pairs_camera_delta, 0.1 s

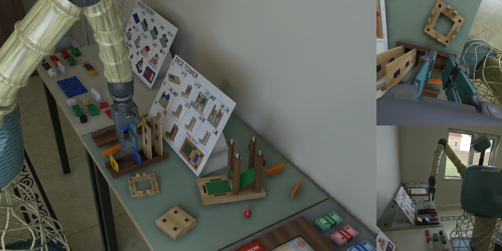R -206 54 1635, 3 81 58, -89 28 -35, 24. Base. Camera 1140, -2 -81 -58

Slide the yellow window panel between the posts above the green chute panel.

position x=-44 y=+19 z=+29 rotation rx=-0.2 ry=-1.9 rz=-1.1 | base forward=+0 left=+0 turn_left=+0.0
